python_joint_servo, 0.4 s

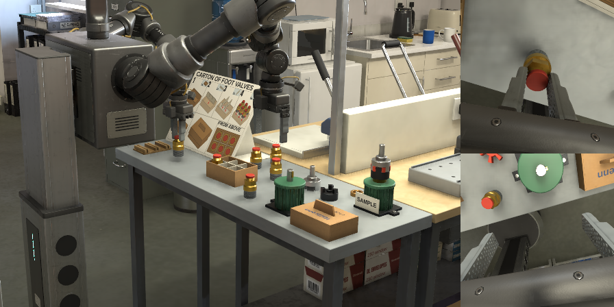R joints -39 140 38 129 -56 20 168, 420 -319 231, 0 0 -100, 0 -100 0, 110. L joints 107 33 -123 123 -63 0 7, 440 242 90, 0 0 -100, 20 -98 0, 27. Torso joints 776. Base. Camera -751 -1868 754, 53 80 -29, 83 -55 1
right.servo_j([-0.679, 2.451, 0.663, 2.249, -0.978, 0.356, 2.929])
right.gripper.move(0.110)
left.servo_j([1.868, 0.576, -2.147, 2.142, -1.097, -0.006, 0.124])
left.gripper.move(0.027)
torso.move(0.776)
base.move(0.000, 0.000, 0.000)

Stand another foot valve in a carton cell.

right.servo_j([-0.680, 2.451, 0.662, 2.246, -0.977, 0.357, 2.926])
left.servo_j([1.990, 0.434, -2.049, 2.085, -1.135, 0.190, 0.361])
left.gripper.move(0.000)
